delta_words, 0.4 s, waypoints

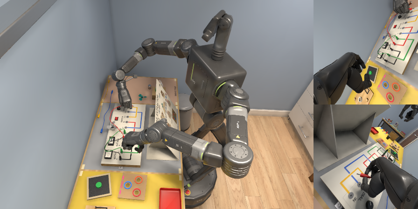R -143 1035 1011, 12 99 2, 31 -2 -95, 2, tips 17 34 107, 19 56 108, 6 45 64, -10 42 57, -21 42 52. L -84 868 571, -15 98 -14, 86 6 -50, 9, tips 18 -30 106, 18 -64 108, 6 -44 74, -10 -40 66, -21 -39 59. Base. Camera 1118, 2 70 71, 100 -4 0

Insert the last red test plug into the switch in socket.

R left 33 up 4 near 70 tipnear 9 cw 3 tipleft 24 close 2t501503499i501496498m500500500r500500500l500500500 L right 0 open 1t500500500i500500500m500500501r500500500l500500500 B500500500
